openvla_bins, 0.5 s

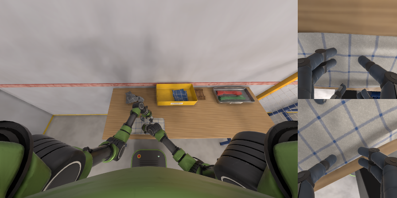R -5 295 917, 7 46 89, 91 33 -25, 39, tips 0 -29 146, 12 27 147, -12 27 147. L -22 204 973, -3 62 79, 100 7 -1, 39, tips 0 29 146, 12 -28 147, -12 -27 147. Base. Head 0 58. Camera 978, 0 -53 -85

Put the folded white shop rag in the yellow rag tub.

124 136 144 128 127 129 79 128 128 128 128 128 128 128 128 128 133 139 142 128 127 127 79 128 128 128 128 128 128 128 128 128 128 128 128 128 128
